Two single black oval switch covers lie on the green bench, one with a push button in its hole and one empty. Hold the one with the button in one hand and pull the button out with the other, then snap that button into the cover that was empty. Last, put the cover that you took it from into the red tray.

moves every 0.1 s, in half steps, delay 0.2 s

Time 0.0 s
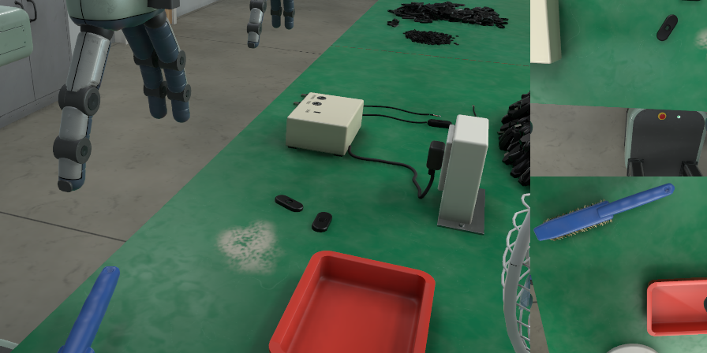C526 R474545363500600500533500594126t500425646i512574647m488574647e452490373 L504553496500600500467500406126t500575645i512426647m488426647e480497497

R500498500 L500498500
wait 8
L500500498500502500500t500499500i500501500m500501500
L504510487500516500500t500488500i500512500m500512500
L511520476500532500500i500512500m500512500
L516528468500544500500t500489500i500511500m500511500
L519532463500550500500t500493499i500511499m500511499
L519534461500550500500t500494500i500511500m500511500
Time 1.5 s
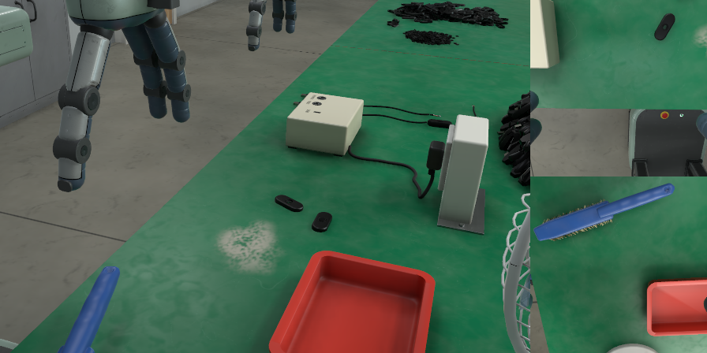C526 R474545363500600500533500594126t500425646i512574647m488574647e452490373 L505555494500600500458500409110t500564646i512437647m488437647e481499495

L519532463500550500500t500494500i500511500m500511500
L517532463500550500500t500494500i500512499m500512499
L517532463500552500500t500493499i500512495m500512495
L517532463500552500500t500492500i500512491m500512491
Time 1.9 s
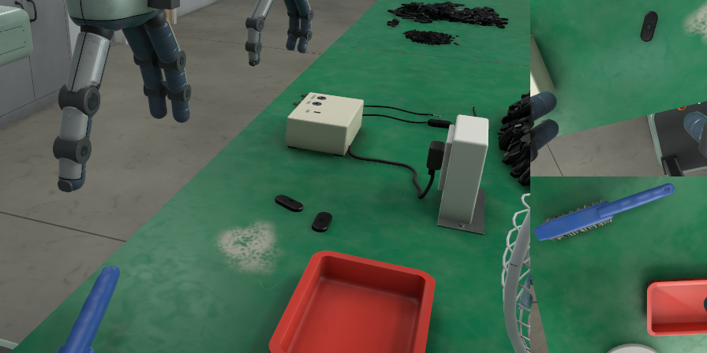C526 R474545363500600500533500594126t500425646i512574647m488574647e452490373 L508560488500600500434500425091t500557646i512449647m488449647e484503490

L519532463500550500500t500491500i500514485m500514485
L519534461500550498500t500491497i500512488m500512488
L519534461498550498500t500491494i500511493m500511493
L517532463498550500500t500491490i500510498m500510498
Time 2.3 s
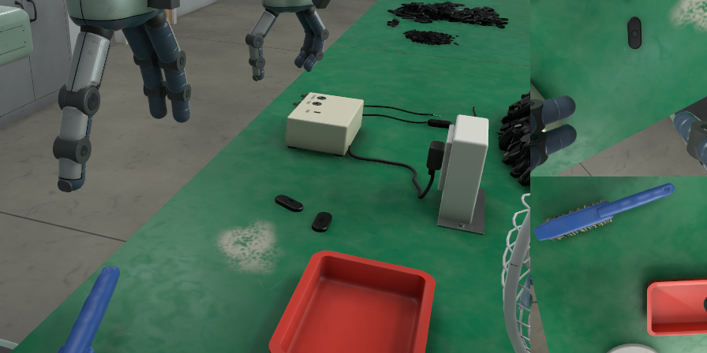C526 R474545363500600500533500594126t500425646i512574647m488574647e452490373 L511565482500600501417500444068t500549646i512464638m488464638e487507486

L517532463500550500500t500487486i500506499m500506499
L519532463500552500500t500489490i500505500m500505500
L519532463500552500500t500491494i500503500m500503500
L519534463500552500500t500494498
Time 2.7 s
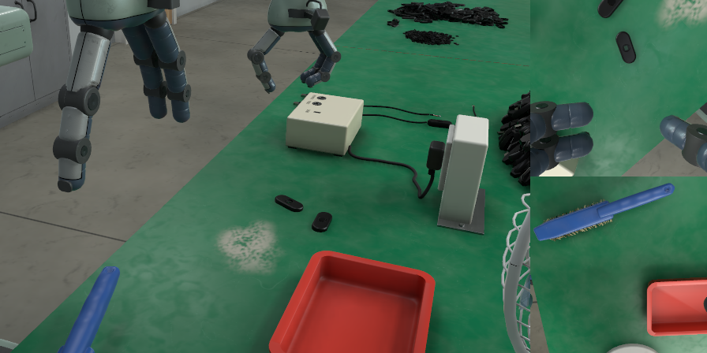C526 R474545363500600500533500594126t500425646i512574647m488574647e452490373 L514571476500600500405500470043t500536636i512476631m488476631e490511481

L517534461500550500500t500495500
L517532463500550500500t500495500
L517534463500550500500t500495499i500502499m500502499
L519538463500550498500t500497500i500500499m500500499
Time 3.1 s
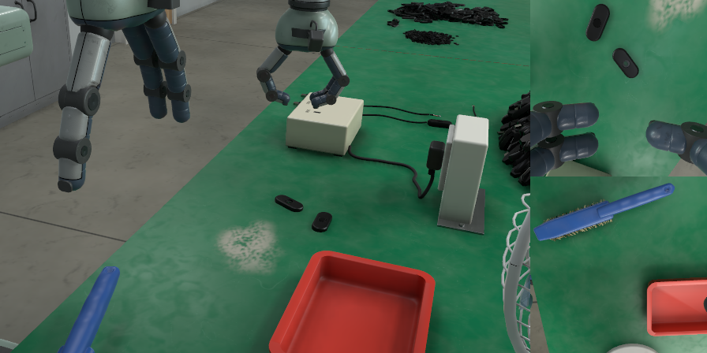C526 R474545363500600500533500594126t500425646i512574647m488574647e452490373 L518577470500600500400500499030t500526629i512479631m488479631e493516475

L519546461500548498500i500499500m500499500
L519564461500536500500i500499500m500499500
L519584461498522500500
L519602459
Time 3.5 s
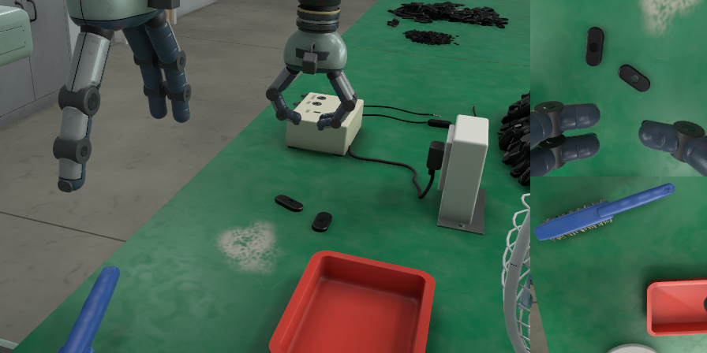C526 R474545363500600500533500594126t500425646i512574647m488574647e452490373 L521583464500600501404500527025t500522629i512480630m488480630e496522470

L517608461
L513582472
hold
hold
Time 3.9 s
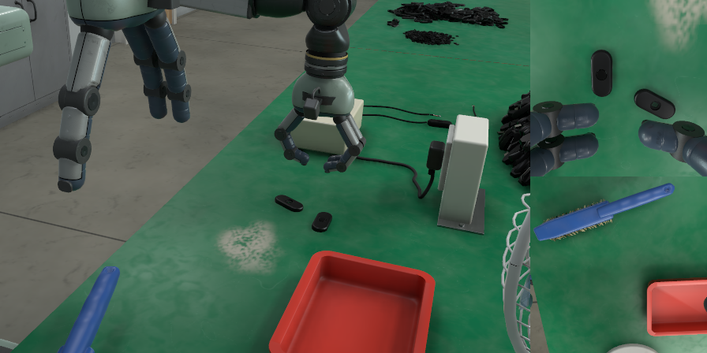C526 R474545363500600500533500594126t500425646i512574647m488574647e452490373 L524598457500600500407500536026t500522630i512479630m488479630e500535464

R498498500
hold
hold
hold
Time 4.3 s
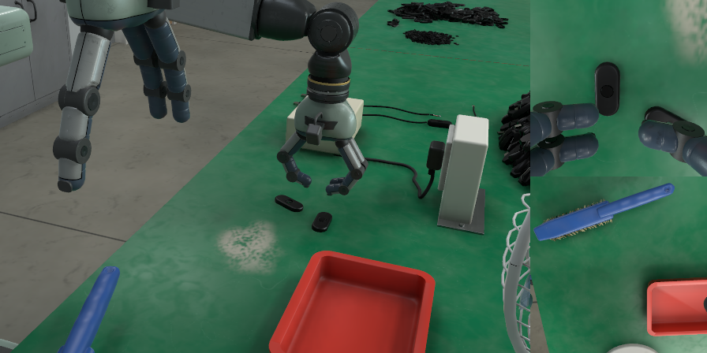C526 R474545363500600500533500594126t500425646i512574647m488574647e452490373 L525604456500600500407500536026t500522630i512479630m488479630e501540463

hold
L498496500
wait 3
L507520489499498496500t500506499i500494500m500494500
L512542480499494490500
L511564478t500506500
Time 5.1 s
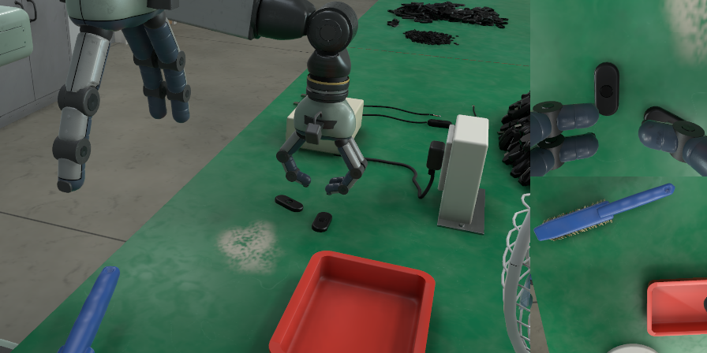C526 R474545363500600500533500594126t500425646i512574647m488574647e452490373 L525604455500600500407501536027t500523630i512478630m488478630e501540463

L508566485499496492500i500497500m500497500
L503550494
hold
hold
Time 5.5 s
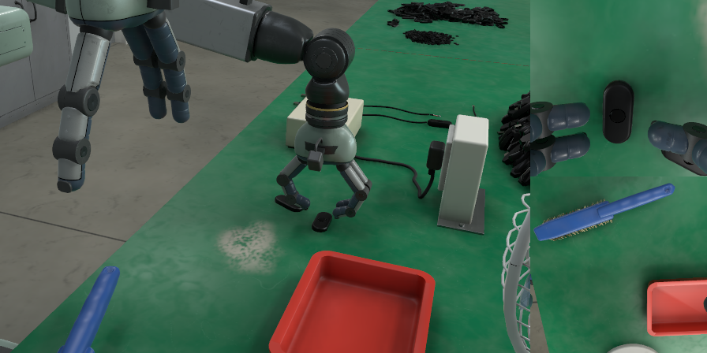C526 R474545363500600500533500594126t500425646i512574647m488574647e452490373 L527614452505600499406505533039t500529629i512473630m488473630e500549460

hold
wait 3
L500500500
L500502500
L500506500
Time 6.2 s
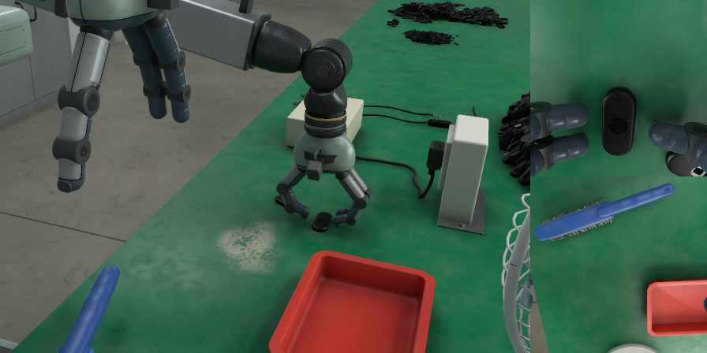C526 R474545363500600500533500594126t500425646i512574647m488574647e452490373 L527616452505600499406505533039t500529630i512473630m488473630e500550461

L500506500
L500506500
L500506500
L500508500
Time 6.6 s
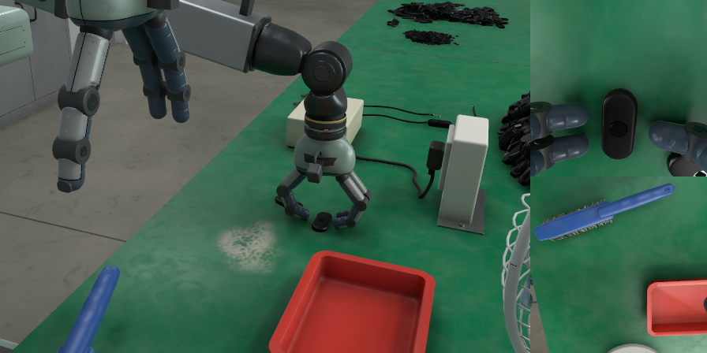C526 R474545363500600500533500594126t500425646i512574647m488574647e452490373 L527617452505600499406505533039t500529630i512473630m488473630e500551460

L498508502
L500498500
hold
Lt500500501
hold
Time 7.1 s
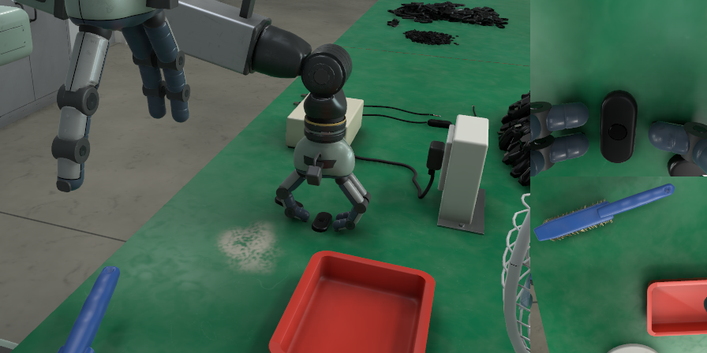C526 R474545363500600500533500594126t500425646i512574647m488574647e452490373 L527618452505600499406505533039t500528629i512473630m488473630e500551460

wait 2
Lt500497500i500502500m500502500
Lt500495500i500505500m500505500
hold
Lt500497500i500505500m500505500
Lt500498500i500505500m500505500
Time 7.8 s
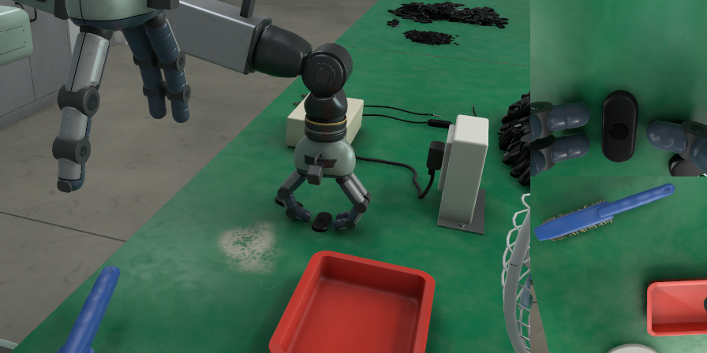C526 R474545363500600500533500594126t500425646i512574647m488574647e452490373 L527617452505600499406505533033t500525629i512475630m488475630e500551460

Lt500498500i500505500m500505500
Lt500497500i500505500m500505500
Lt500497500i500505500m500505500
Lt500496500i500505500m500505500
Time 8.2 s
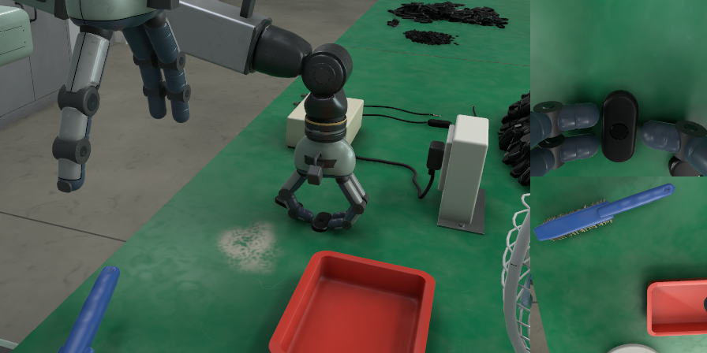C526 R474545363500600500533500594126t500425646i512574647m488574647e452490373 L527617452505600499406505533026t500523630i512480630m488480630e500551460

Lt500496500i500505500m500505500
Lt500501500i500502500m500502500
L498500502t500498498i500502499m500502499
Lt500494496i500505497m500505497
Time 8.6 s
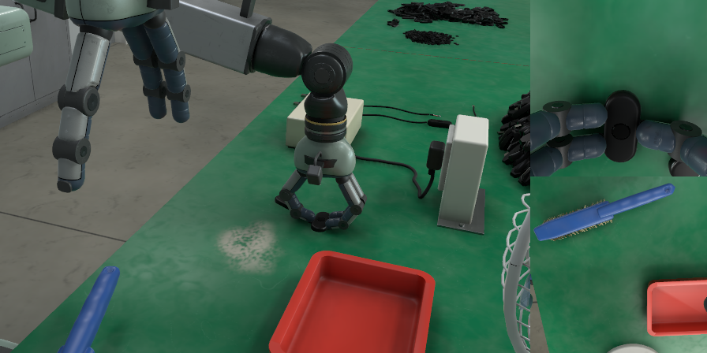C526 R474545363500600500533500594126t500425646i512574647m488574647e452490373 L527617452505600499406505533019t500520630i512484631m488484631e500551460

Lt500490495i500507496m500507496
L500500500
L500500500t500489495i500509496m500509496
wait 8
L480480484
L458460469
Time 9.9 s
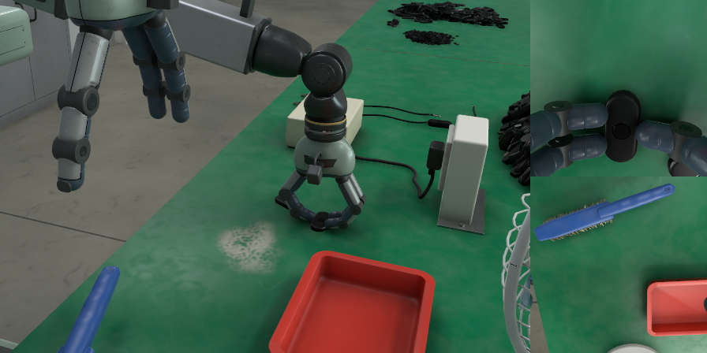C526 R474545363500600500533500594126t500425646i512574647m488574647e452490373 L527617453505600499406505533018t500520630i512485631m488485631e500551461

L432452456500500502500
L413462453501498504500
L401482454501498508500
L395500455501500508500
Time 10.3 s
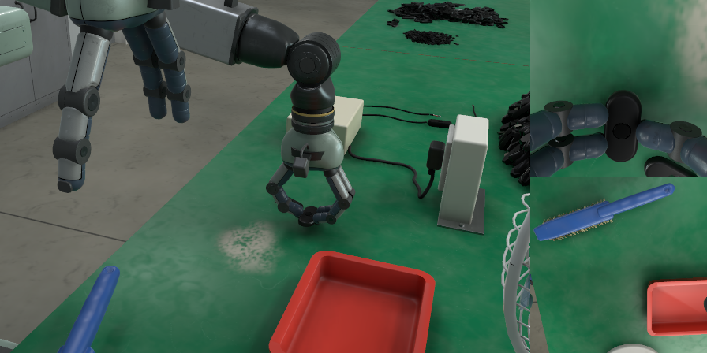C526 R474545363500600500533500594126t500425646i512574647m488574647e452490373 L520612448505600499406505533018t500520630i512485631m488485631e495547457

L398522459501500508500
L406536462
L434532474
hold
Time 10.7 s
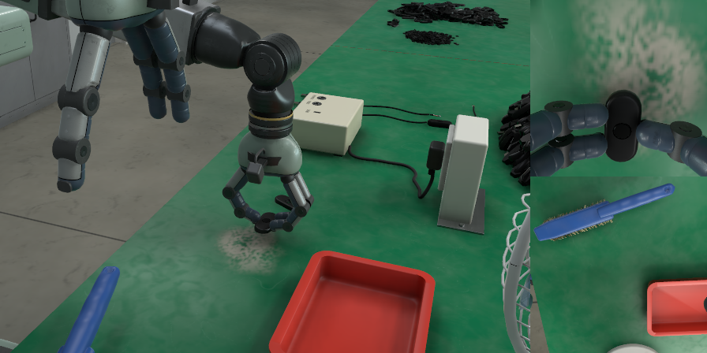C526 R474545363500600500533500594126t500425646i512574647m488574647e452490373 L501614440501600500405501532018t500520630i512485631m488485631e479548450

hold
hold
hold
hold
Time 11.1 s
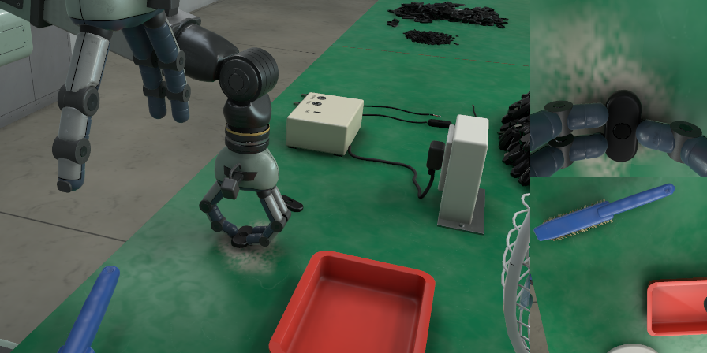C526 R474545363500600500533500594126t500425646i512574647m488574647e452490373 L497616438500600500405500532018t500520630i512485631m488485631e475549449

L500500500
hold
L500502500
L498504500
L498506500
L498508500
L500508500
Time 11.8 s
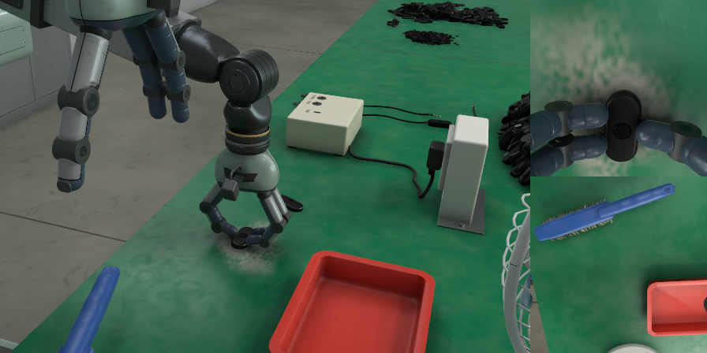C526 R474545363500600500533500594126t500425646i512574647m488574647e452490373 L497617438500600500405500532018t500520630i512485631m488485631e475550449

L500498500
hold
hold
hold
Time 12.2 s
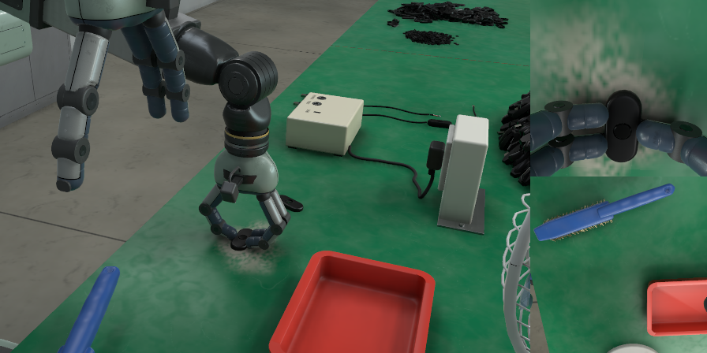C526 R474545363500600500533500594126t500425646i512574647m488574647e452490373 L497617438500600500405500532018t500521630i512485631m488485631e475550449

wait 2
Lt500490495i500508496m500508496
Lt500495498i500504499m500504499
Lt500501500i500499500m500499500
Lt500503500i500497500m500497500
Lt500505500i500495500m500495500
Lt500511500i500486500m500486500
Lt500508500i500488500m500488500
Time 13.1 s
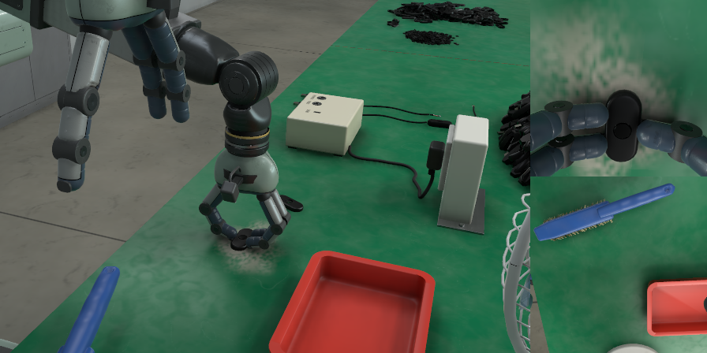C526 R474545363500600500533500594126t500425646i512574647m488574647e452490373 L497617438500600500405500532021t500522630i512484631m488484631e475550449

hold
hold
Lt500500499
hold
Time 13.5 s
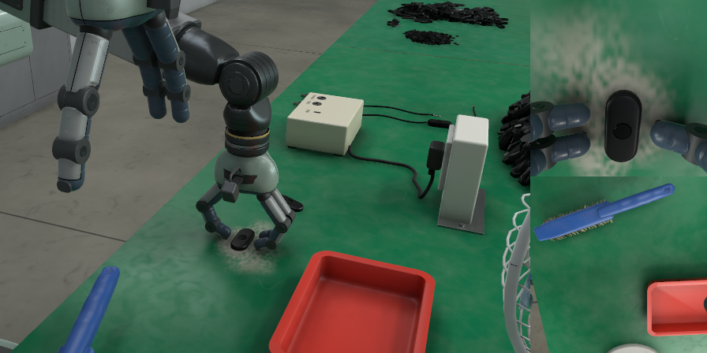C526 R474545363500600500533500594126t500425646i512574647m488574647e452490373 L497617438500600500405500532041t500530630i512472631m488472631e475550449

hold
Lt500499500
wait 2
L500472502
L500446502
L500422502
L498420502
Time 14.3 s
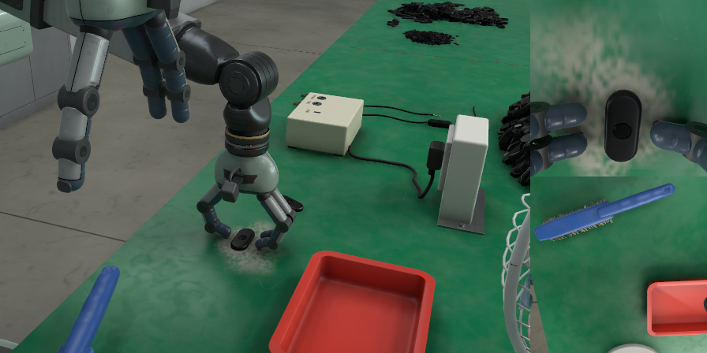C526 R474545363500600500533500594126t500425646i512574647m488574647e452490373 L497617438500600500405500532041t500530629i512471631m488471631e475550449

L498440502
hold
hold
hold
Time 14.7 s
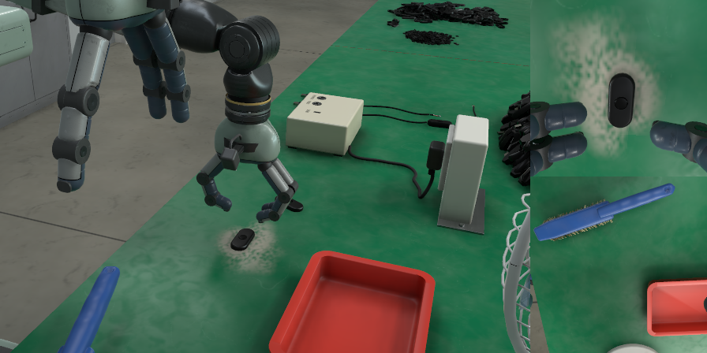C526 R474545363500600500533500594126t500425646i512574647m488574647e452490373 L497605438500600500405500532041t500530629i512471631m488471631e475540449

hold
R502520532503490490500 L500498500
R502540562505480479500
R503558588508470471500
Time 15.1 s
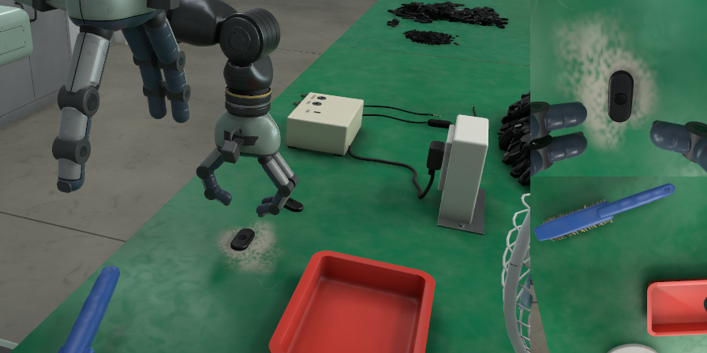C526 R474545363500600500533500594126t500425646i512574647m488574647e452490373 L497604438500600500405500532041t500530629i512471631m488471631e475539449

R504562596510468466500
R505564598510466464500
R504564596510466464500
R505566598510466466500
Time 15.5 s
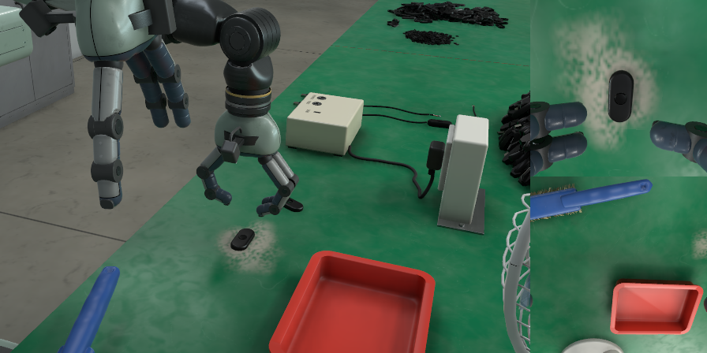C526 R475556378517598507514491599126t500425646i512574647m488574647e442500383 L497604438500600500405500532041t500530629i512471631m488471631e475539449

R504566596512468466500
R504566596512468466500
R504566596511468464500
R504566596510466464500
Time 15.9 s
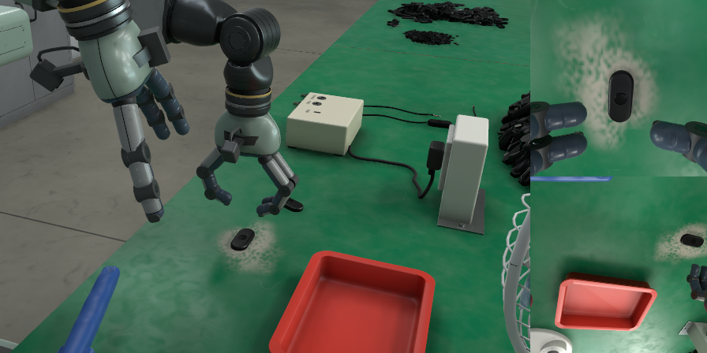C526 R476565392531594516496485599126t500425646i512574647m488574647e435509390 L497604438500600500405500532041t500530629i512471631m488471631e475539449

R506566596510466464500
R506566596510468466500
R506566596510468466500
R506566596510468466500
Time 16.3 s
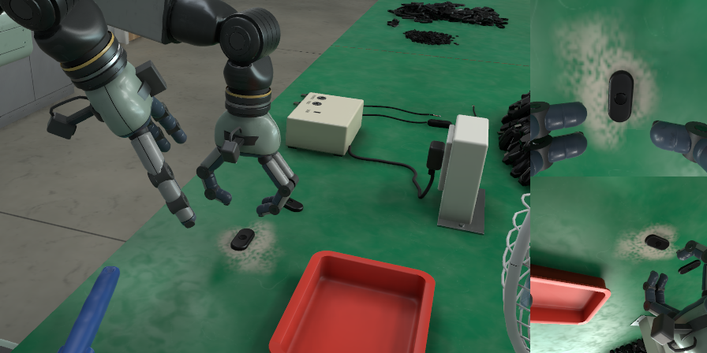C526 R478578410546584530471482594126t500425646i512574647m488574647e426525399 L497604438500600500405500532041t500530629i512471631m488471631e475539449

R506566594510466466500
R506568596510466466500
R506570594510468466500
R508572596509476475500
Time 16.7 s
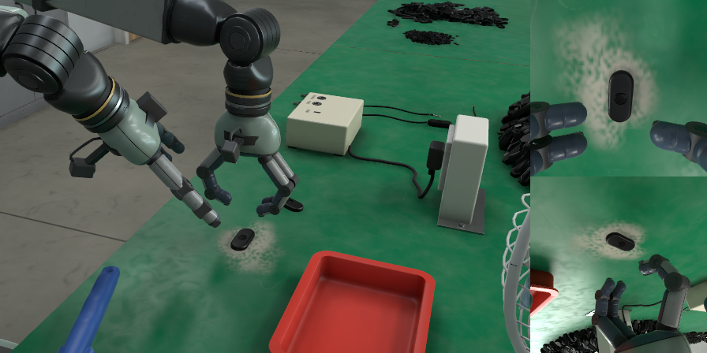C526 R479588426554572544451485586126t500425646i512574647m488574647e422539405 L497604438500600500405500532041t500530629i512471631m488471631e475539449

R510576591
R511582587503494494500
R510582575
R505560552
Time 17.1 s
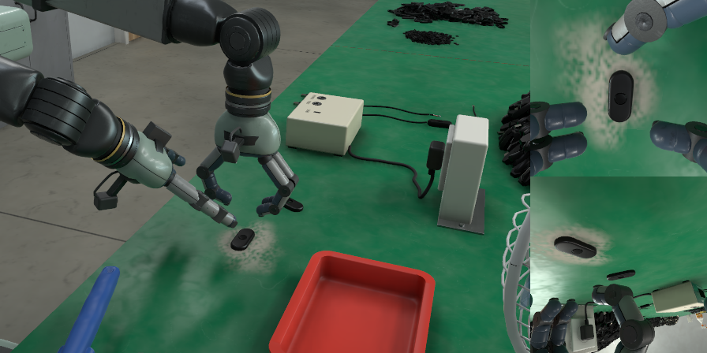C526 R481601442557564552441487580126t500425646i512574647m488574647e423553413 L497604438500600500405500532041t500530629i512471631m488471631e475539449

R502534528
hold
hold
hold
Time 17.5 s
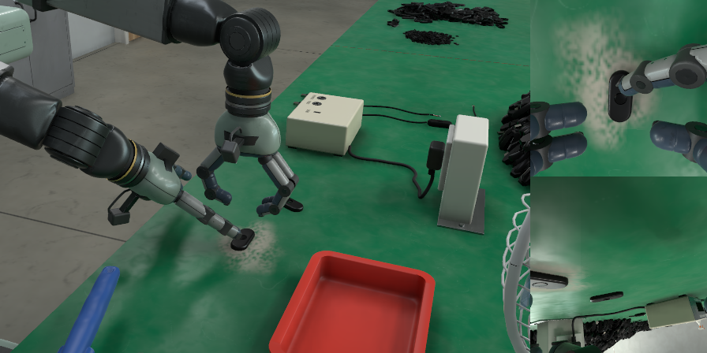C526 R482609449557564552441488580126t500425646i512574647m488574647e424560418 L497604438500600500405500532041t500530629i512471631m488471631e475539449

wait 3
R500496498
hold
hold
R500498500
hold
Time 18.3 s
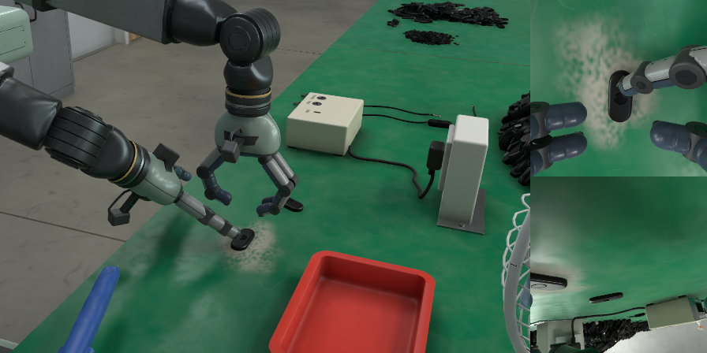C526 R482608448557564552441487580126t500425646i512574647m488574647e424559418 L497604438500600500405500532041t500530629i512471631m488471631e475539449

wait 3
R500500502
R500504502
R500506500
R500508500
R500508500
R500508500
R500506500
